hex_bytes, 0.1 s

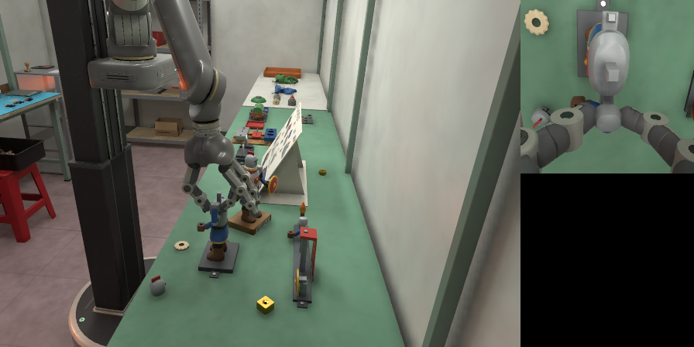R -94 432 787, 8 100 -1, 99 -8 -9, 18, tips 0 -21 175, 30 95 176, 0 20 177, -30 99 175. Camera 1425, 1 41 91, 100 -3 0

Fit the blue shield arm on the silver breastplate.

80380280F800800800FA1800800800800800800800800800800800800
